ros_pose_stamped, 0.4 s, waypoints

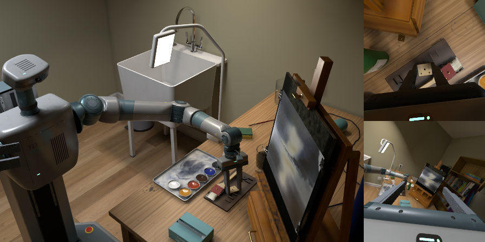R 459 -235 597, 42 91 -7, 87 -38 33, 128. L 644 534 26, 19 -10 -98, -45 -89 0, 45. Base. Camera 1231 -493 1147, -55 63 -54, 76 65 -1
right_pose: {position: {x: 0.4591, y: -0.2348, z: 0.5971}, orientation: {x: -0.541, y: -0.492, z: -0.628, w: 0.265}}
right_gripper: {position: 0.1280}
left_pose: {position: {x: 0.6438, y: 0.5344, z: 0.0265}, orientation: {x: 0.967, y: -0.232, z: 0.102, w: 0.025}}
left_gripper: {position: 0.0454}
base: {forward: 0.0000, left: 0.0000, turn_left: 0.000}

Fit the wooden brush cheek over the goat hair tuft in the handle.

right_pose: {position: {x: 0.4592, y: -0.2347, z: 0.5970}, orientation: {x: -0.541, y: -0.492, z: -0.629, w: 0.265}}
left_pose: {position: {x: 0.6328, y: 0.5204, z: 0.0546}, orientation: {x: 0.950, y: -0.299, z: 0.087, w: 0.027}}
left_gripper: {position: 0.0392}
base: {forward: -0.0001, left: -0.0001, turn_left: 0.000}
